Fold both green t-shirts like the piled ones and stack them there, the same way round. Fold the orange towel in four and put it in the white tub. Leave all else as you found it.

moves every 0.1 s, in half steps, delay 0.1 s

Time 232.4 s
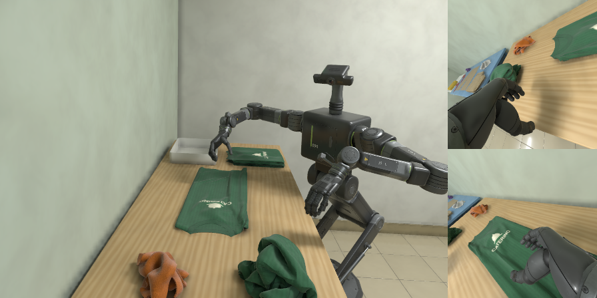C516 R505625650538555425407525471062t515508625i521585625m504585625r487586622l473588609e554589759 L590635526493600495582509556062t515492624i521415626m504415625r487414622l473412609e691598525

R420442553444550466500
R409438553442554465500e521506514
R404426513433550455500e486502491
R413412446424540444500e442498459
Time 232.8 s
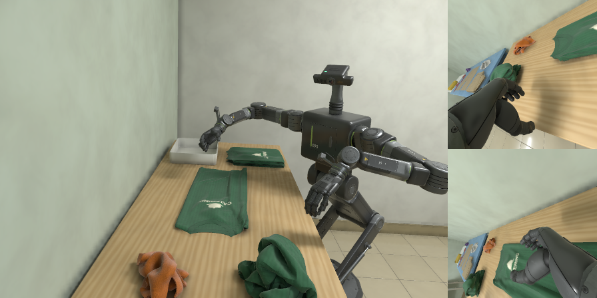C516 R488611659514513402409540492062t515508625i521585625m504585625r487586622l473588609e559589763 L590635526493600495582509556062t515492624i521415626m504415625r487414622l473412609e691599525

R426412398423530437500e414490430
R434424379423524429500
R442440380425520425500
R453458380424520420500
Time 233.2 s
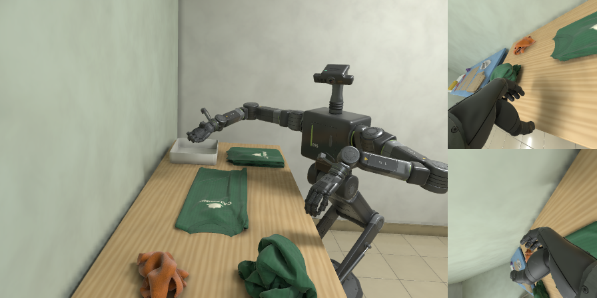C516 R469592644483460410431570481062t515508625i521585625m504585625r487586622l473588609e545588751 L590635526493600495582509556062t515492624i521415626m504415625r487414622l473412609e691598525

R464480379426520415500e429496388
R477496378429520412500e439492383
R492516377434520409500e449494378
R512534375438520406500e460500374
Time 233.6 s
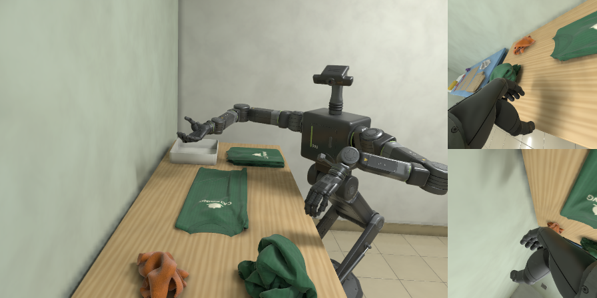C516 R458587621440443444473580447062t515508625i521585625m504585625r487586622l473588609e530587728 L590635526493600495582508556062t515492624i521415626m504415625r487414622l473412609e691599525

R528560383441524401500e471508377
R524582413443534397500e483514392
R508608460442546393500e491524416
R495628502444558389500e497532442
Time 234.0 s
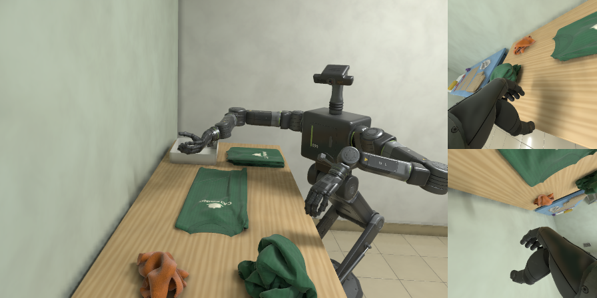C516 R459600599404483478509554416062t515508625i521585625m504585625r487586622l473588609e523589703 L590635526493600495582509556062t515492624i521415626m504415625r487414622l473412609e691598525

R495626528451562392500
R497602544468556410500
R499570552487542430500
R499544557495528441500
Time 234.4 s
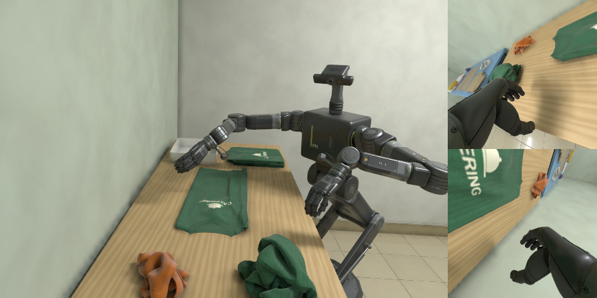C516 R459625602412547510499520402062t515508625i521585625m504585625r487586622l473588609e523595695 L590635526493600495582509556062t515492624i521415626m504415625r487414622l473412609e691598525

R502528556497520448500
R508520549496516452500
R513514541495512454500
R518508532492508457500e499492508
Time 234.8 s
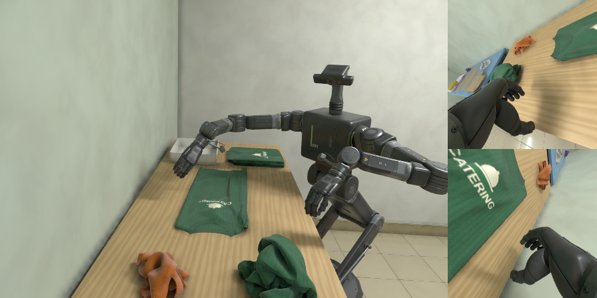C516 R461637615447581523487519403062t515508625i521585625m504585625r487586622l473588609e523595696 L590635526493600495582509556062t515492624i521415626m504415625r487414622l473412609e691598525

R520502526489506458500e499492508
R522494522488506462500e499494508
R522490516487504466500e500498506
R521486514486502468500e501498504
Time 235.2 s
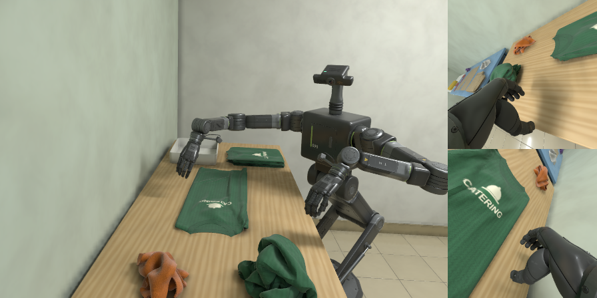C516 R466639620475595519487516402062t515508625i521585625m504585625r487586622l473588609e523594698 L590635526493600495582509556062t515492624i521415626m504415625r487414622l473412609e691599525

R519486511487500472500e501500504
R518484509488498475500e501498503
R517482506489498477500e500496500
R513480505488500481500e499498502
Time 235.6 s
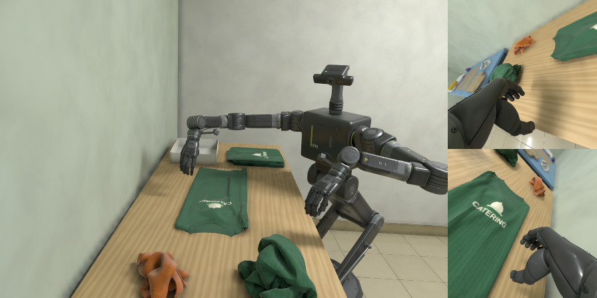C516 R470636622496599510490509401062t515508625i521585625m504585625r487586622l473588609e523593699 L590635526493600495582509556062t515492624i521415626m504415625r487414622l473412609e691598525

R511484506488500485500e499500504
R509486505491498488500e501500503
R508488503493498491500e500498500
R506490502494500494500
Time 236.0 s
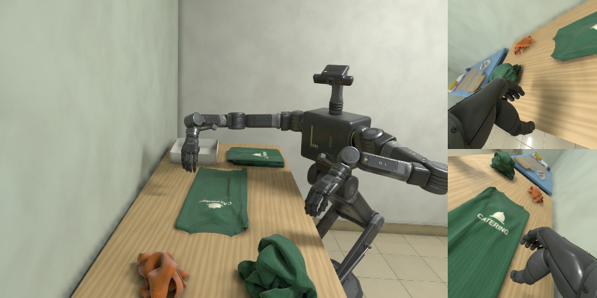C516 R473633623507600502491502400062t515508625i521585625m504585625r487586622l473588609e523593700 L590635526493600495582509556062t515492624i521415626m504415625r487414622l473412609e691598525

R504494501497500497500
R504496501
hold
hold
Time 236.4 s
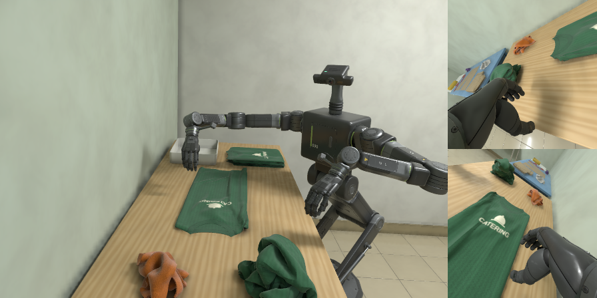C516 R474632622510599499492500400062t515508625i521585625m504585625r487586622l473588609e523593701 L590635526493600495582509556062t515492624i521415626m504415625r487414622l473412609e691598525

hold
L475498534500494500500
L450498565502488501500i500499500m500499500
L436498581502486501500
L437496584502486501500
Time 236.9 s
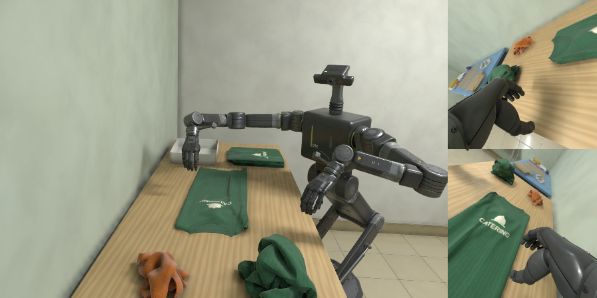C516 R474632622510599499492500400062t515508625i521585625m504585625r487586622l473588609e523593701 L585635532493600495580508559062t515492624i521415626m504415625r487414622l473412609e682602523

L439496583502486501500e378526504
L440496581502486501500r500499500e377520512
L441498579502486501500e378518523
L440498581502486501500e378518534
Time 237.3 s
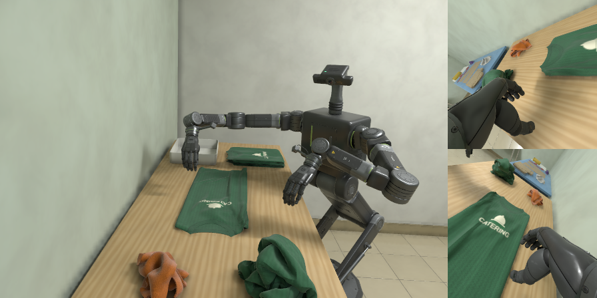C516 R474632623510599499492500400062t515508625i521585625m504585625r487586622l473588609e523593701 L572635549493600496573508568063t515492624i521414626m504414625r487414622l473412609e657608524

L439496578502486501500e384508540
L438498580502486501500l500499500e391482540
L440498581504486501500e397456540
L441498579504488501500e404440543
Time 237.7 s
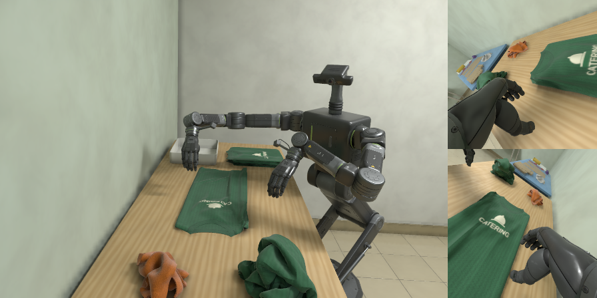C516 R474632623510599499492500400062t515508625i521585625m504585625r487586622l473588609e523593701 L558635566493600497566506575063t515492624i521414626m504414625r487413622l473412609e632609532

L441498579502488501500e408434550
R502498501 L444498576502486501500e414434557
R502514501 L457512570503484503500e428448560
R501530498l500501500 L469528565503482503500e439464559
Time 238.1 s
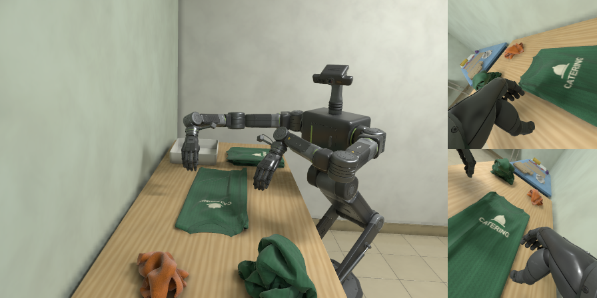C516 R474632623510599499492500400062t515508625i521585625m504585625r487586622l473588609e523593701 L546635583493600498558505581063t515492624i521414626m504414625r487413622l473411609e612596542

R501538496498500499500 L474534561503480503500e444474563
R501542498 L474536561503480503500e447488566
R500540500 L474534561503480503500e453500568
R503540499t500499500m500501500r500501500 L476536564503480503500e456514571
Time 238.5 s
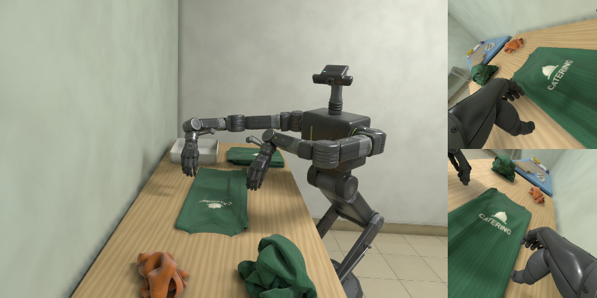C516 R473640623511599498492499400062t515508625i521585625m504585625r487586622l473589609e523597700 L539642596491600499546505589063t515492624i521414626m504414625r487413622l473411609e600590555

R501540498497500501500 L474534561503480503500
R501540498 L475536559504480501500
R501538498 L474534561501482503500
R503536499 L478532558501484503500
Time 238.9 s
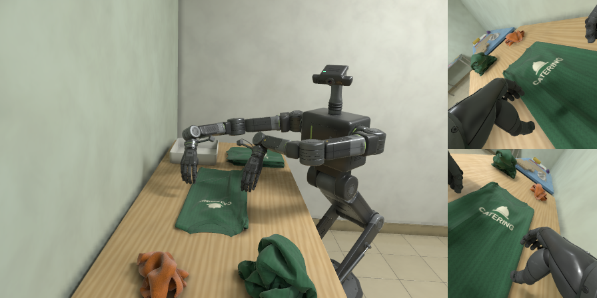C516 R473649622511599497492498400063t515508625i521585625m504586625r487587622l473589609e524601700 L533650610490600500532503595063t515492624i521414626m504414625r487413622l473411609e592594571

R502522501 L487520538501488503500
hold
hold
hold
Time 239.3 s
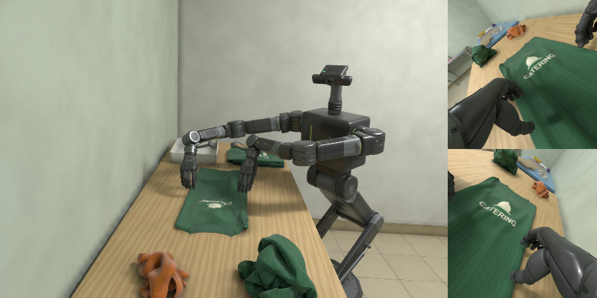C516 R472655623511599497492498400063t515507625i521585625m504586625r487587622l473589609e524604699 L529655618489599499523503597063t515492624i521414626m504414625r487413622l473411609e589599581

hold
hold
hold
R504496499 L504496499
hold
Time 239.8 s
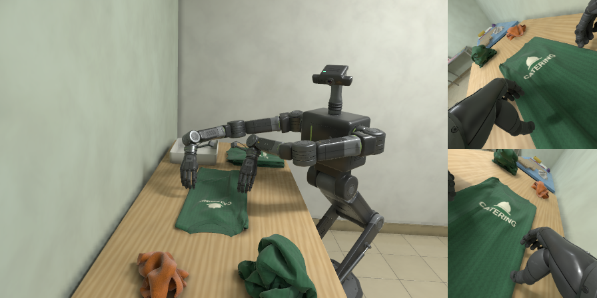C516 R472655622510599497492498400063t515507625i521585625m504586625r487587622l473589609e524604699 L529655618489599500524503597063t515492624i521414626m504414625r487413622l473411609e589599581

hold
hold
R504508499 L503508499
R504518499 L502520501
R504524499 L502526501
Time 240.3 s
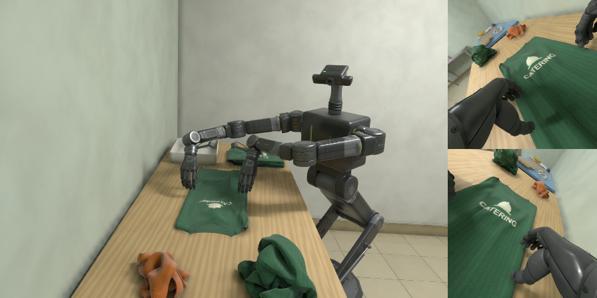C516 R473656622510599497492498400063t515507625i521585625m504586625r487587622l473589609e524604699 L529656618489599500524503597063t515492624i521414626m504414625r487413622l473411609e589599581

R504522499 L500522500
R506518500 L503516499e503522503
R504510499 L503512499e505524504
R503508499 L503510499
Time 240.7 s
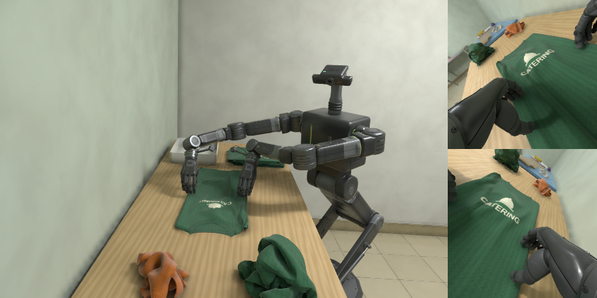C516 R473661622511599497492498400063t515507625i521585625m504586625r487587622l473589609e525607699 L529660618489599500524503597063t515492624i521414626m504414625r487413622l473411609e589603582

R503508499 L503508499
R504510501 L502508501
R502508501 L502508501
hold
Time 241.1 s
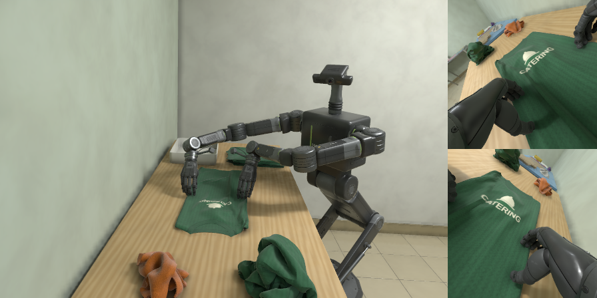C516 R473663622510599497492498400063t514507625i521585625m504586625r487587622l473589609e525608698 L529663618489599500524503597063t515492624i521414626m504414625r487413622l473411609e590605582

Rt501500500 L503502499
L503502499t500501500
Ri500499500r500496500l500496500 Lt500499500r500504500l500503500
Rt501510500i500494500m500497500r500494500l500494500 Lt500490500i500504500m500503500r500506500l500506500
Rt501520498i499489499m500494499 Lt501481499i500509500m500505500
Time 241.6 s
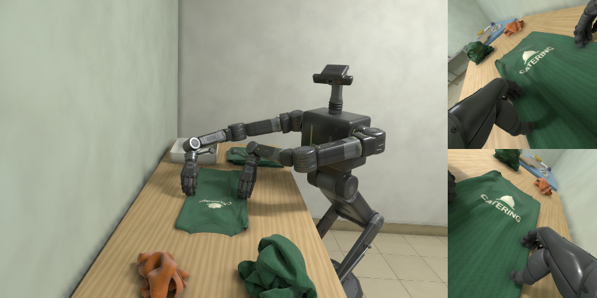C516 R473663622510599497492498400063t515507625i521585625m504586625r487587622l473588609e525608698 L529663618489599500524503597063t515492624i521414626m504414625r487413622l473411609e590606582

Rt502527496i499486499m500492499r500496500l500497500 Lt501475497i500512499m500507499
R504502499t502531493i499483498m500488499r500494500l500495500 Lt502470493i499516498m500511499r500505500l500503499
Rt501518496m500489500r500491500l500492500 Lt501481495m500511499r500508500l500508500
Rt500506499i500494499m500492500r500493500 Lt500492498i500507499m500508500l500506500
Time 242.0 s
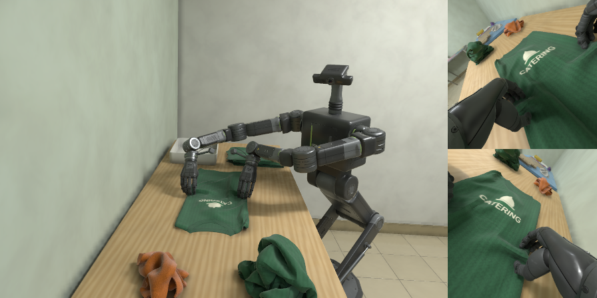C516 R473663622510599497492498400028t517532621i520571624m504579624r487579622l473581610e525608698 L529663618489599500524503597031t516469622i521426625m504421624r487420622l473418609e590606582

Rt499491503i501503501m500499501r500498500l500499500 Lt499508502i500498500m500502500r500502500l500502500
Rt498480504i501511502m500503501r500504500l500504500 Lt498519505i501492502m500497501r500497500l500497500
Rt498478504i501512502m500505501r500505500l500505500 Lt498521504i500490501m500496501r500496500l500496500
Rt499482502 Lt499519503m500496501
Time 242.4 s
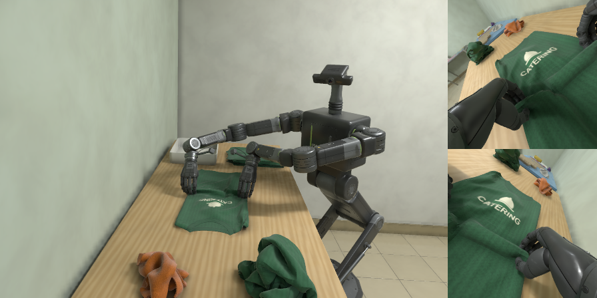C516 R473663622510599497492497400025t516532622i521569625m504574624r487574622l473577610e525608698 L529663618489599499524503597025t516468622i521430624m504426624r487425622l473423609e590606582

Rt499487501i500506500m500504501 Lt499515501i500496500m500496501
Rt499490501m500503501 Lt499512500
R502502501500500500500m500503501
Rt500504500i500499500m500501500r500495500l500496500 Lt500498500m501500500r500504500l500504500
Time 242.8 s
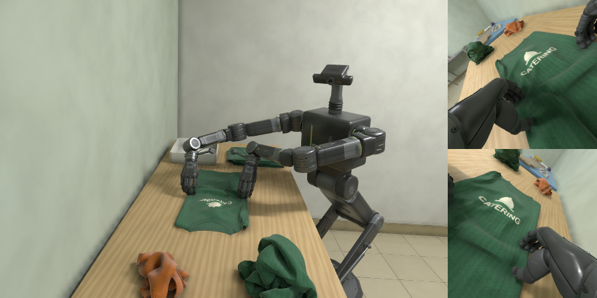C516 R473663622510599497492498400048t515515624i521578625m504577625r487578622l473580609e525608698 L529663618489599500524503597049t515486624i521422625m504422625r487422622l473420609e590606582

Rt501517498i500493500m500497500l500495500 Lt501485499i500505499m500503499r500505500l500505500
Rt502529494i500486498m500493499 Lt502472495i500512498m500507498r500505500
Rt503536489i499482496m500490498 Lt503462489i500518496m500510497
Rt503530489i499483495m500489497r500496500l500495500 Lt503467488i500518496m500511498r500504500l500503500
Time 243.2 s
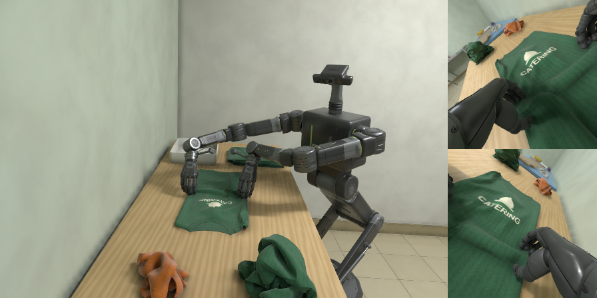C516 R473663622510599497492497400033t516526623i521573625m504576625r487573622l473576609e525608698 L529663618489599500524503597036t515476623i521427624m504425624r487426622l473425609e590606582

Rt501513496i500491498m500491499r500494500l500493500 Lt502483494i500511498m500509499r500506500l500506500
Rt500502501i500494500r500493500l500493500 Lt500494499m500507500r500507500l500507500
Rt499497502i500496500m500497501r500494500l500495500 Lt500498501i499507499m500505500r500507500l500507500
Rt499497502m500497501r500494500l500495500 Lt499499501i499506499m500504500r500506500l500506500
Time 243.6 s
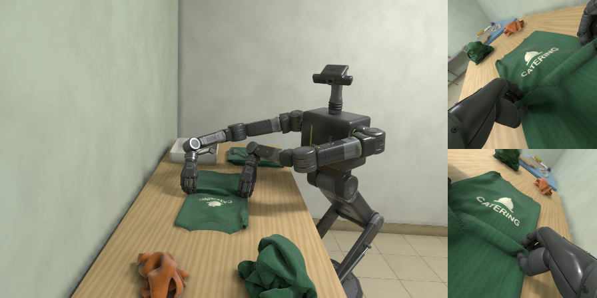C516 R473663622510599496492497400005t518545618i521564623m504566623r487568622l472569610e525608698 L529663618489599499524503597006t517456618i521436624m504433623r487432622l473430609e590606582

Rt499497502i500497500l500496500 Lt499500501m500504500r500505500l500505500
Rt499499501i500496500r500497499 Lt500498500i500506499
Rt500509497i500492498m500495499r500498499l500498500 Lt500491497i500509498m500505499r500503500
Rt501515494i500489497m500493498r500497500l500498500 Lt501486494i500511497m500506498l500501500
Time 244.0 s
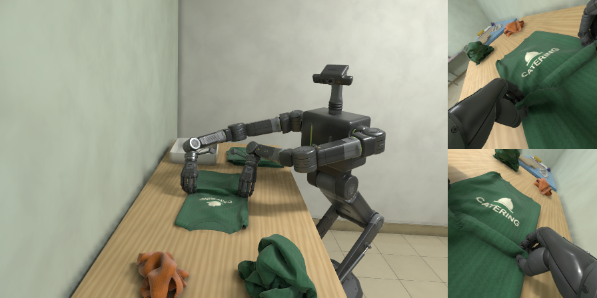C516 R473663622510599496492497400007t517541621i521562624m504564624r487562622l472564610e525608698 L529663618489599499524503597007t517459620i520438624m504436624r487438622l472436609e590606582

Rt502522490i500486495m500491497l500498500 Lt502478489i499516494m501509497r500502500l500502500
Rt502523488i499484494r500498500l500498500 Lt502477488i499517494m501510497r500502500
Rt503524487i499483493m500491497r500498500l500498500 Lt502477488i499518493l500502500
Rt503525486i499482493m501490497r500498500l500498500 Lt503476488i500519493m500509497r500502500
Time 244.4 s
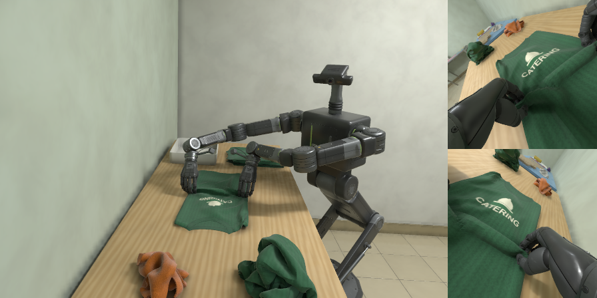C516 R473663622510599496492497400003t517544621i521561624m504562624r487559622l472562610e525608698 L529663618489599499524503597004t517456620i520438625m504438624r487440622l472439609e590606582

Ri500481493l500498500 Lt503476487i500520493m500510496r500503500l500502500
Rt503525486r500499500l500498500
Rt502526486i499480493r500499500 Lt503475486i500521492m500511496l500502500
Rm500490496l500498500 Lr500502499
Rt502527485r500498500 Li499521492
Ri499479492m500489496 Lt502474486m501511496l500501500
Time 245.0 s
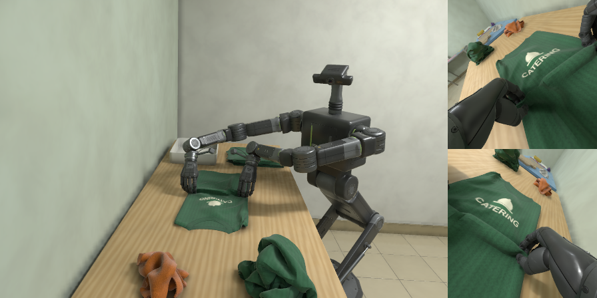C516 R473663622510599496492497400002t517544621i521561625m504561625r487557622l472559610e525608698 L529663618489599499524503597003t518456621i522438625m504439625r487443622l472441609e590606582

Li498522492
Rt503528485r500499500l500499500 Lr500501500l500501500
Ri499479491r500499500 Lt502473485i498522491r500502500l500501500
Rt503529484m501489495 Li496522491m501512495l500501500
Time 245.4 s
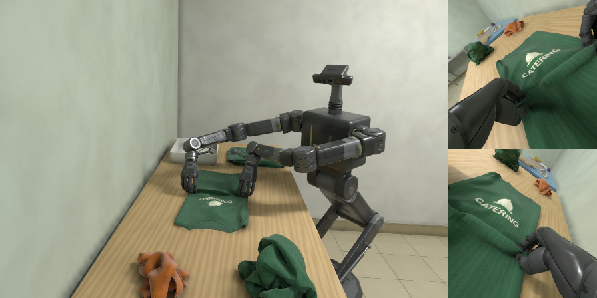C516 R473663622510599496492497400002t517543621i520561625m504560625r487555622l472557610e525608698 L529663618489599499524503597003t519457621i524438626m504439625r487444621l472442609e590606582

Ri500478491r500499500l500499500 Ll500501500
Rr500499500 Li500523491
hold
hold
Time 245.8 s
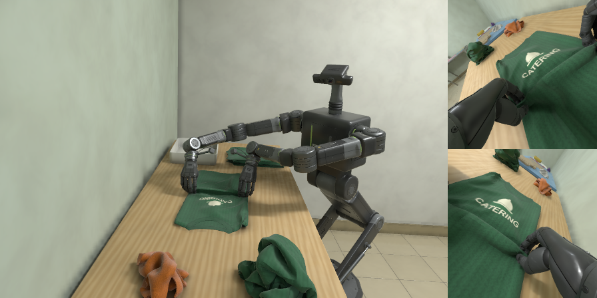C516 R473663622510599496492497400002t517543622i520561625m505560625r487554622l472556610e525608698 L529663618489599499524503597003t518457621i521438626m505440625r487445622l472443609e590605582

Ll500501500
Lt502472484
Lr501501500
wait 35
R504500499
R503494497 L501492496
R502484494 L503484492
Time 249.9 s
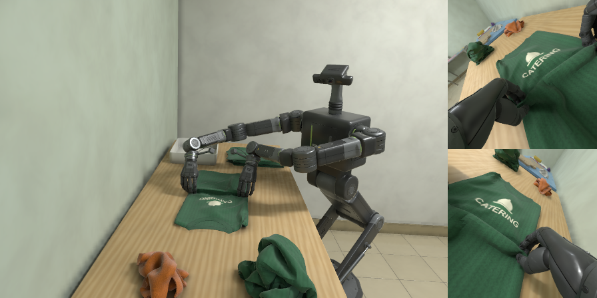C516 R473663622510599496492497400002t518543622i521561625m505560625r487554622l472556610e525608698 L529663618489599499524503597003t519457621i524439626m505440625r488445622l472444609e590606582

R503478492500500500500 L503478491500498500500t501471484
R503474491 L503478491r500501500
R503474491 L503476491
R502474488498500499500 L503474491499498502500m500512495r500502500
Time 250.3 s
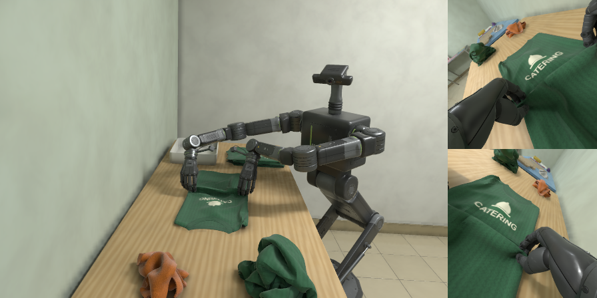C516 R473659620510599496492497400002t518543622i521561625m505559625r487554622l472556610e525607697 L529659616489599499523503597003t519457621i524438626m505440625r488445622l472444609e590604580

R501466479496500501500 L502466482496498501500i496523490
R500456470494500500500 L500458470494498500500
R499448466493500502500 L500452464493498502500
R499450466493500502500e495476477 L502450465495498502500i501524490e502466482
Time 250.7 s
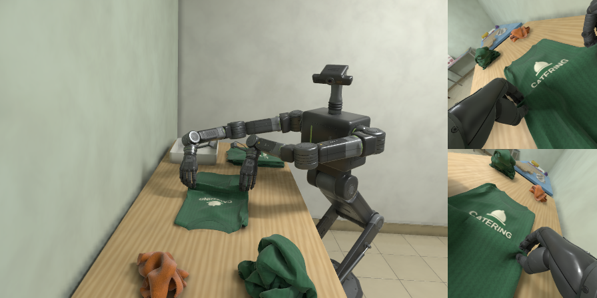C516 R472653616511599494492494401002t518544622i521561625m505559625r487554622l472556610e524604695 L529653612489599497522506597002t517456621i519438626m505441625r488446622l472444609e590600578

R501450466493500502500 L503450467493498502500
R500450468494500500500 L501450466493496502500
R500450468494500500500 L500452468493498502500
R499450466493500502500 L499450466493498502500
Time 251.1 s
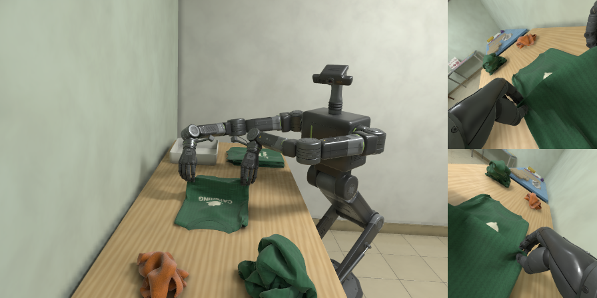C516 R472643609510599489492490401001t518544622i521561626m505559625r487554622l472556610e524600690 L529643605488599492520510597002t516456621i516438625m504441625r488447622l472444609e591594574

R499450466493500502500 L502450465493498502500e505456485
R502448465494500500500 L502450465493498502500e504446489
R501450466494502500500 L502450465493496502500e506454489
R501450466493502502500 L501452466494498500500e508464488
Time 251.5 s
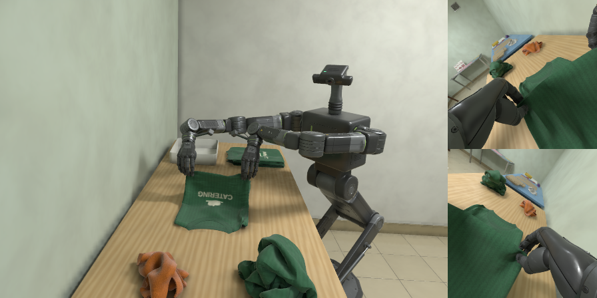C516 R471632601510598484492484402001t518544622i521561626m505559625r487554622l472556610e524596684 L528632597486598486518516597002t516456621i516438625m504441625r488447622l472444609e592585570

R501450466493500502500 L501450466494498500500
R500452468493500502500 L500454468493498502500
R503470480 L501470479
R505488493
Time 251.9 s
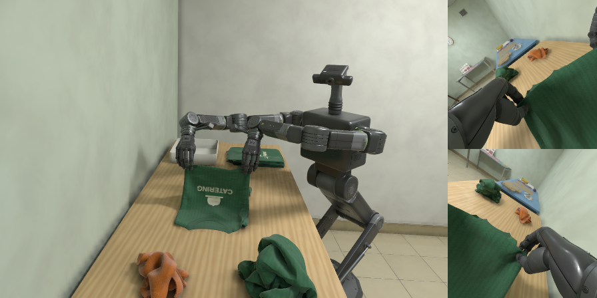C516 R470622594509597478491479403001t518544622i521561626m505560625r487554622l472556610e525591677 L528622590486597482517521596002t516456621i516438625m504441625r488446622l472444609e594578567

R502498501500500500500
hold
hold
R506496500
